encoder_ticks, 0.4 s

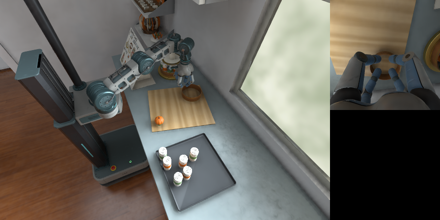R joints 80 -96 66 24 66 90 -85, 583 -94 950, 0 0 -100, 82 57 0, 35, tips 0 -27 158, 27 0 157, 0 27 157, -27 0 157. Torso joints 589. Base. Camera 177 -813 1683, 22 59 -78, 93 -37 -2
2964,951,2796,2325,2801,3070,1077,35,0,-27,158,27,0,157,0,27,157,-27,0,157,589,0,0,2048

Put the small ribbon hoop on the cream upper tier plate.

3007,910,2986,2134,2803,3070,1073,26,0,-22,158,22,0,157,0,22,157,-22,0,157,590,0,0,2048
